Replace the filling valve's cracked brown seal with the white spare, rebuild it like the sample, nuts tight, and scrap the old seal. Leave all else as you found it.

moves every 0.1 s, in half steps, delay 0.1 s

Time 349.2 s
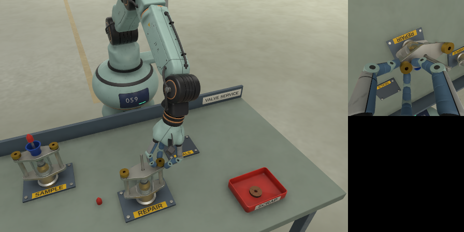C537 R490655391475596490411481542031t500476646i522510647m482513645e475550467

R498500499521420499500i501501500m499499501
R496500499525410492500t500500501i500502500m498499502
R497500497525404486500t500499501m497500502
R497498497523400485500
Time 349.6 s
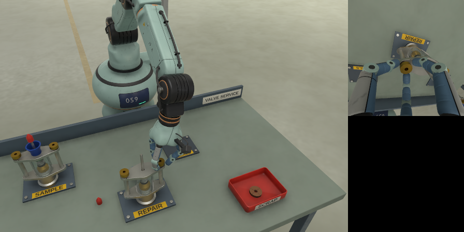C537 R490655391484598493404483479033t500475646i522512647m480513646e473549466

R497498497519400484500t500499500m498500500
R497500497513408483500t500505500i495497500m504497500
R499500498508442488500t500505500
R498500499504480495500t500505500i495497500
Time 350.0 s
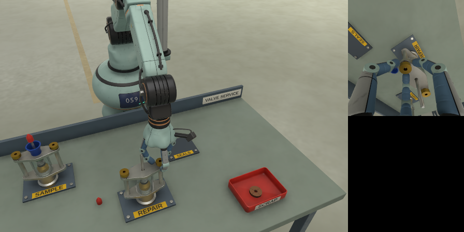C537 R489655391499600499438499421031t500477647i520511647m480512647e468549465

Rt500499500i495497500m504497500
Rt500499500i495498500m502499500
Rt500509496i489494494m510494495
Rt500519492i480489487m520488488
Rt500518492i479488486m521488487
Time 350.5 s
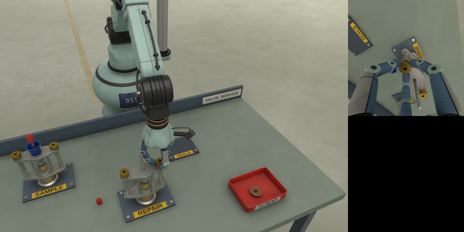C537 R489654391500600500441500419024t500478647i516509647m483510647e467550464

Rt500516493i481489488m519489489
hold
hold
R499500502500520500500
R499500502500540500500
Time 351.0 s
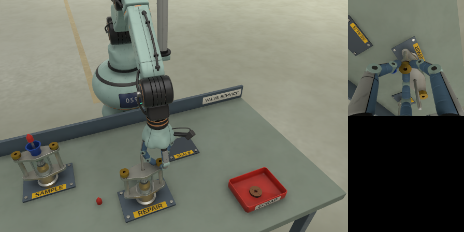C537 R489655391500600500440500420022t500480646i515508646m484510646e467550464

R500500500500548500500
R500500500500550500500t500518491i476490486m519485487
R500500500500550500500t500520490i472491483m520482485
R500500500500548500500t500522488i469491481m521479483
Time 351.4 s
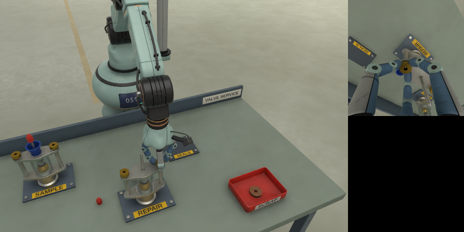C537 R489655391500600500416500446022t500480646i518505646m488513646e467550464

R500500500500538500500i468493481m520478483
R500498500500524500500m519476483
R500498500500518500500i469495482
R499498502500518500500m518474483
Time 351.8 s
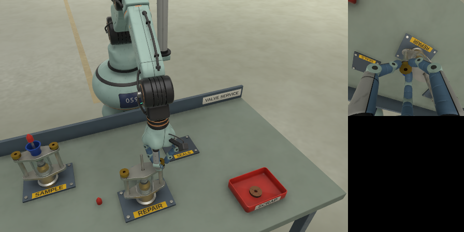C537 R489655391500600500405500468021t500481646i517504646m488514645e467550464

R499498502500518500500i468496482
R500500500500496500500i468497482m517473482
R500500500500488500500
Rt501521489i468498482m517472482
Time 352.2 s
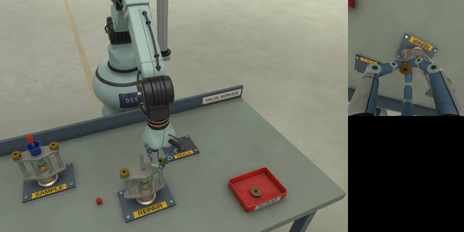C537 R489655391500600500404500471021t500481646i517505646m488514646e467550464

hold
Rt501521489i468498482m517471482
Rt501514493i478496489m513480489
R499498504500498500500t500503498i495499498m503495498
R499496504t500499500i502500500m499501500
Rt500497500i503501500m497502500
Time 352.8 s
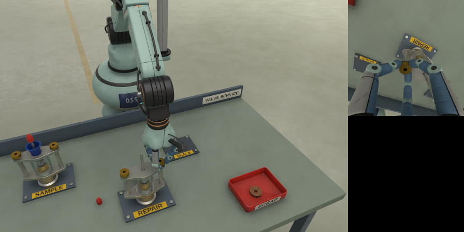C537 R489655391500600500405500469022t500480646i517506646m487514646e467550464

R499498502500500500500t500494500i506504500m493503500
R499498502t500491500i507507499m490502500
Rt500495501i506507500m491500501
Ri503505500
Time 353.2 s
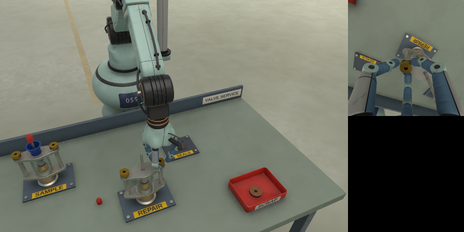C537 R489654392500600500405500469035t500473646i523510646m481516646e467549464

Rm497499500
R500492500m499499500
R500468500
R500440500
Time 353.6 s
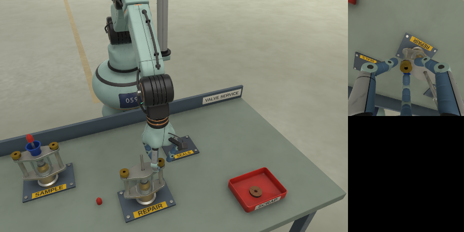C537 R489654392500600500405500469042t500471647i526515646m475515646e467549465

R500418500
R492412508500490500500t500497499i502501500m497501500
R466428526500460500500
R442460544502434501500t500496500i503502500m496502500
